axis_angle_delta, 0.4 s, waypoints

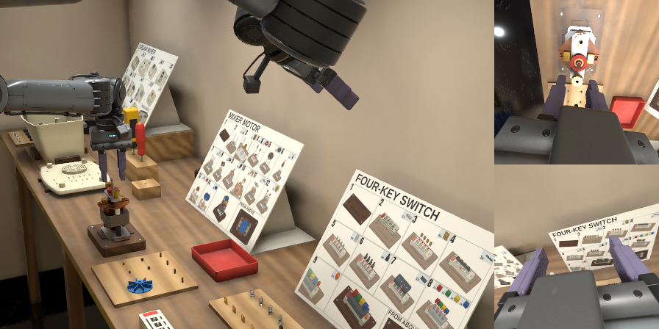R 471 -280 476, 74 -15 -65, -28 -95 -9, 94. L 361 326 189, 0 1 -100, 93 -38 0, 33. Base. Camera -417 -1061 720, 63 72 -31, 75 -66 0

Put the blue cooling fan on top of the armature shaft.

right position: 0.0 -0.1 0.0
left position: -3.0 -8.1 -3.7; rotation: -0.01 0.00 -1.00 27.3; gripper: 6.6
base: 0.0 0.0 0.0
